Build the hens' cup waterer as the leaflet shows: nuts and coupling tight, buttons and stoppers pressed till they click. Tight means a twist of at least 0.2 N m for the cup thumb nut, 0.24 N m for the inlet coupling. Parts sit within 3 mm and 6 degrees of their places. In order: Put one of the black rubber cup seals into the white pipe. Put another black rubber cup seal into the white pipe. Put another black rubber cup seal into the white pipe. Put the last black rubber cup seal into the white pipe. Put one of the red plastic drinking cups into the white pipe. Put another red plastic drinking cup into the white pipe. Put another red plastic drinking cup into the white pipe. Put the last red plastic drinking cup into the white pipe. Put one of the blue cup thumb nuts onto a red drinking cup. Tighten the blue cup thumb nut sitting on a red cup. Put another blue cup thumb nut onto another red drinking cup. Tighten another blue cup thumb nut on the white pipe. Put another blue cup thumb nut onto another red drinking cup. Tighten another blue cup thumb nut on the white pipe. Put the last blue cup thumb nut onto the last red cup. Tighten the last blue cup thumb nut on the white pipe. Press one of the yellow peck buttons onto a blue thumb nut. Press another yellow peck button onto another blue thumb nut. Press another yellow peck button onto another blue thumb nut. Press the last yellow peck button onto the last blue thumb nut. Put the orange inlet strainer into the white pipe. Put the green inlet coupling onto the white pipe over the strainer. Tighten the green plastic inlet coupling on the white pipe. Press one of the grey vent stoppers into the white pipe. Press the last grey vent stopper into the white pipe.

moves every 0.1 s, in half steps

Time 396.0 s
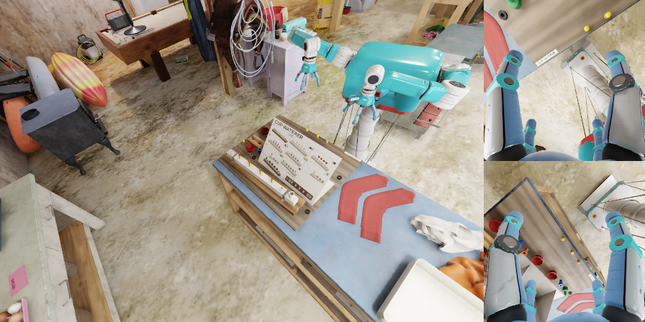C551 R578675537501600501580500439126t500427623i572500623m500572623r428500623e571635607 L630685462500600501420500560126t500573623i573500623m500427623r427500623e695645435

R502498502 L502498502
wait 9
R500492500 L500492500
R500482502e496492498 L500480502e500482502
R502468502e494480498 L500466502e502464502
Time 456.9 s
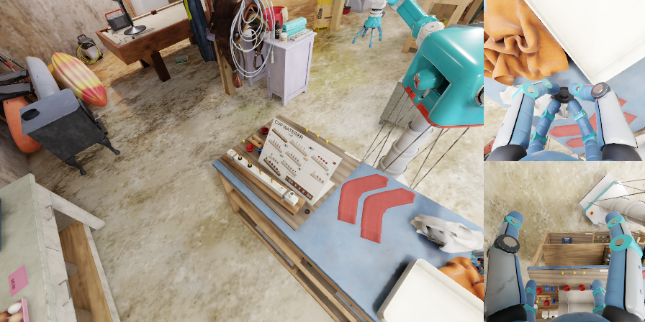C551 R670645580500600500490500400126t500427623i572500623m500572623r428500623e722614624 L673704285500600500430500428020t500517622i518500622m500483623r484500623e715618335

hold
B502500497
B506500486
Lm500505498 B512500470
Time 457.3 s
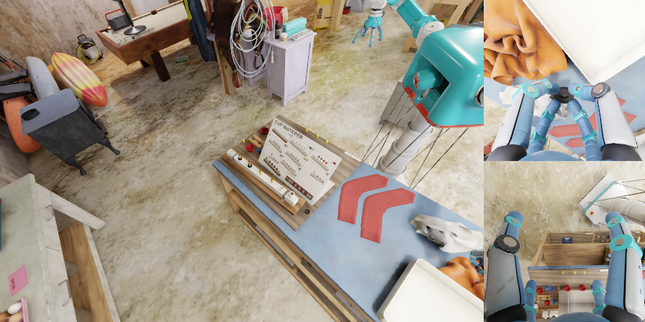C551 R670645580500600500489500401126t500427623i572500623m500572623r428500623e723614624 L670704286500600500430500429020t500517622i518500622m500483623r484500623e712618335

R498500502 L494498502 B518499454
L492498502 B523499440
R500498502 B527498430
L498498500 B529497425
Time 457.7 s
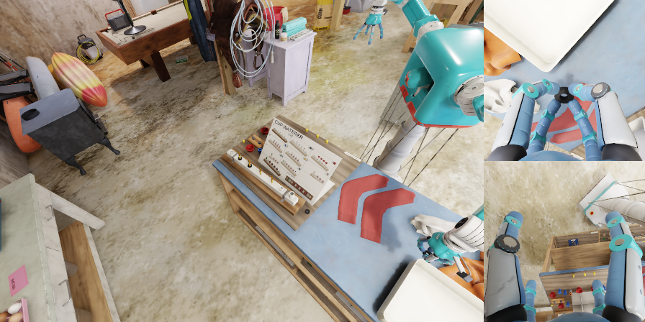C551 R676645591500600500474500403126t500427623i572500623m500572623r428500623e735614626 L631704300500600500420500440020t500517622i518500622m500484623r484500623e681618342

B530495424
B529494431
B527493443
L504498500 B524491461
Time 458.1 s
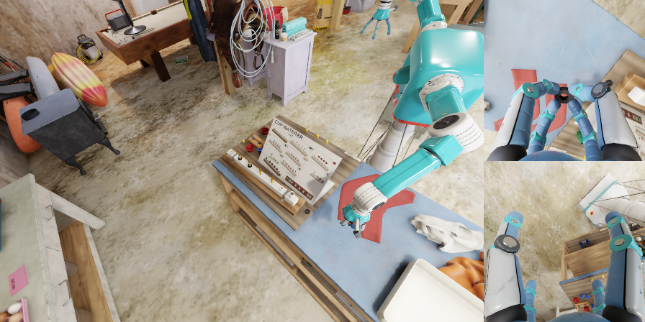C551 R692645603500600499451500413126t500427623i572500623m500572623r428500623e758614622 L577704332500600500407500462020t500517622i518500622m500484623r484500623e635618360

L506498496 B519490480
B512489495
R500498496 L506496494 B505488507
L508496494502500502500 B507487505
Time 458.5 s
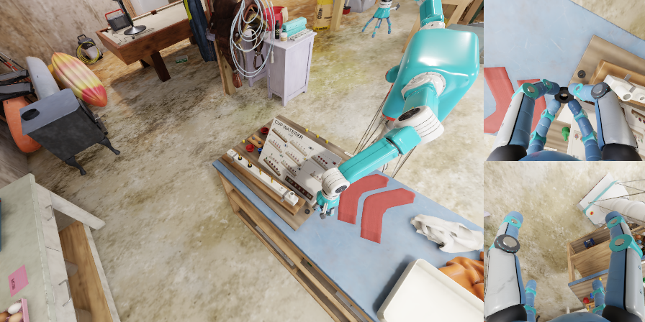C551 R693645607500600499446500416126t500427623i572500623m500572623r428500623e761614622 L561704344500600499405500468020t500517622i518500622m500484623r484500623e622618369

R506496498 B519488492
B533488486
B543490485
B548492483
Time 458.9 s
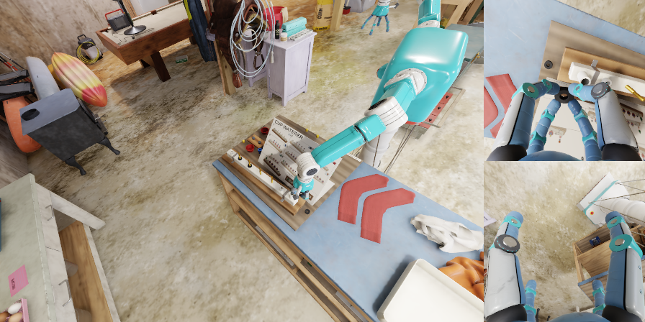C551 R695645615500600500439500421126t500427623i572500623m500572623r428500623e762614625 L542704364499600500403499476020t500517622i518500622m500484623r484500623e599618387

B548492482
B541491488
B530491497
B515490508
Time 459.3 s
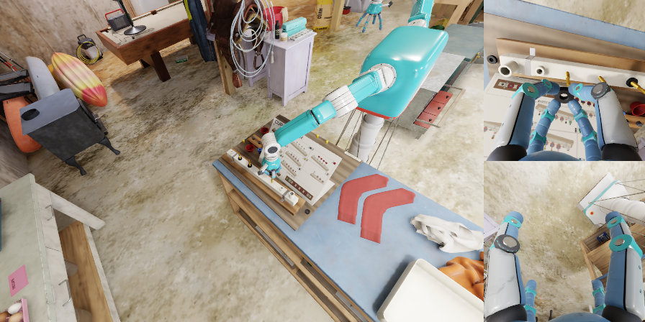C551 R690645629500600499430500428126t500427623i572500623m500572623r428500623e760614629 L509704397500600500401500488020t500517622i518500622m500484623r484500623e573618408

L506496492 B503489511
B498490490
B498491465
L494500510 B498491453
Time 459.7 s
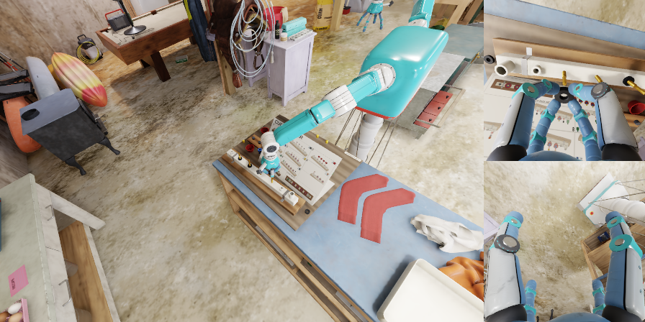C551 R693645628500600500429500430126t500427623i572500623m500572623r428500623e761614629 L508704399499600501401499489020t500517622i518500622m500484623r484500623e571618411

B498491459
R502496496 B498491476
hold
L504496494
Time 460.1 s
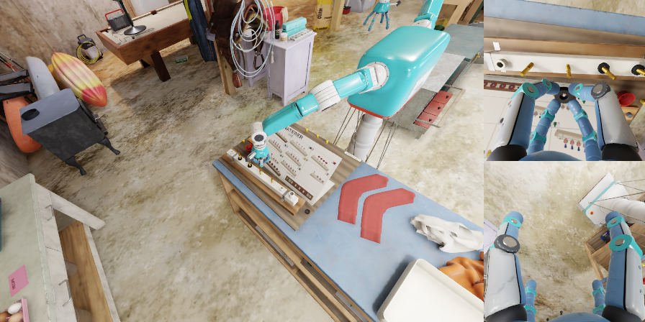C551 R701645627500600500424500435126t500427623i572500623m500572623r428500623e770614622 L500704413500600500400500497020t500517622i518500622m500484623r484500623e564618419

R500498502
hold
hold
hold
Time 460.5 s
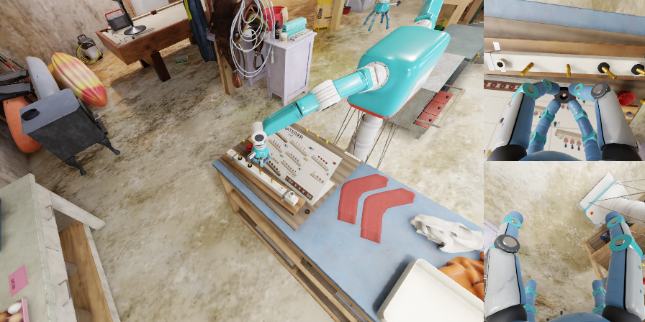C551 R701645627500600499424500435126t500427623i572500623m500572623r428500623e770614622 L500704413500600500400500497020t500517622i518500622m500484623r484500623e564618419

hold
hold
hold
B500500500
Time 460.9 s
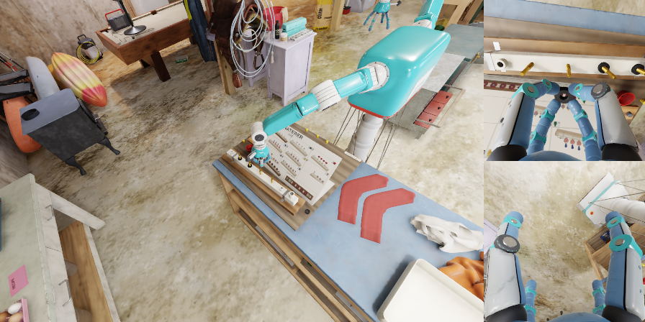C551 R702645627500600499424500435126t500427623i572500623m500572623r428500623e770614622 L500704413500600500400500497020t500517622i518500622m500484623r484500623e564618419

hold
hold
hold
hold
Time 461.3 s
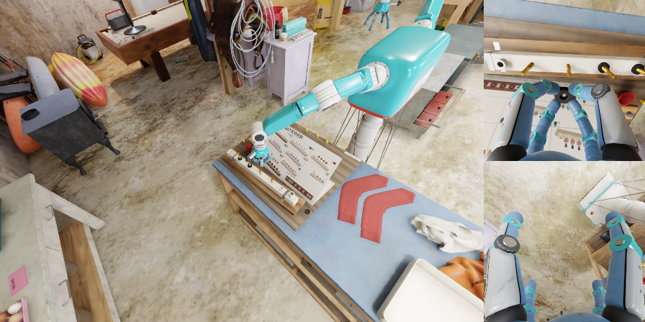C551 R702645627500600499424500435126t500427623i572500623m500572623r428500623e770614622 L500704413500600500400500497020t500517622i518500622m500484623r484500623e564618419

L494514500t500497499i495501498m501506497r505501498
L488528502
L486536503
L488536502
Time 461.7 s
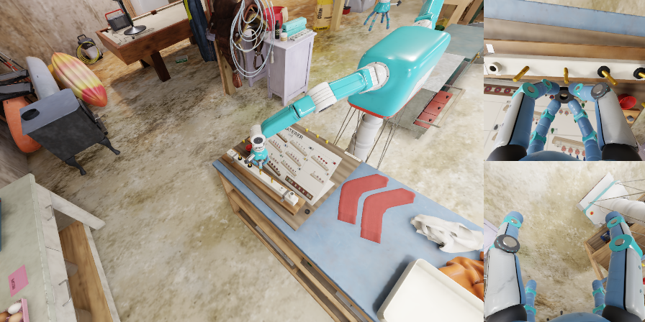C551 R702645627500600499424500435126t500427623i572500623m500572623r428500623e770614622 L497710413500600500400500497020t500517623i518500622m500484622r484500623e561622422

L496534502i495501498m501505498r505501498
L500528500
L500526498
L500526498
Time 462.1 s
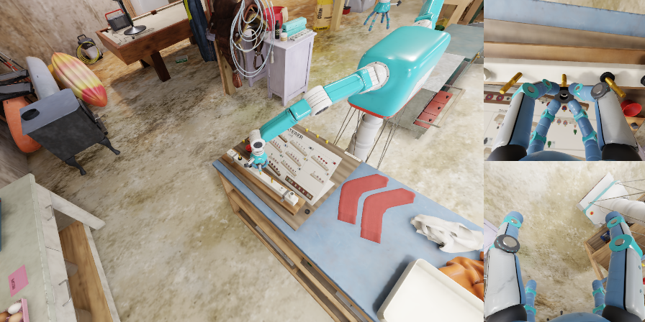C551 R702645627500600499424500435126t500427623i572500623m500572623r428500623e770614622 L497717413500600500400500497020t500517623i518500622m500484622r484500623e559626424

L500530500
L500532500
L500532500
L500534500
